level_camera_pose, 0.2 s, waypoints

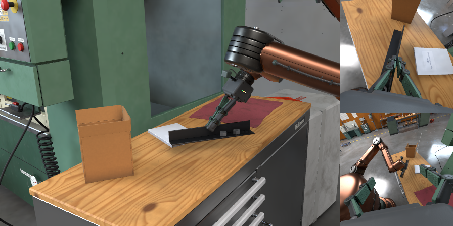R 466 45 1442, -63 47 -63, -72 -3 70, 138. L 125 440 1223, -61 76 -21, -28 4 96, 4. Camera 539, -1 30 95, 100 4 0
R616511611437547437428497570138 L531610556439576479472504596004

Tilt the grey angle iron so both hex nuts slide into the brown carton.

R617511610437547437428497570138 L531609556438576479472504596000
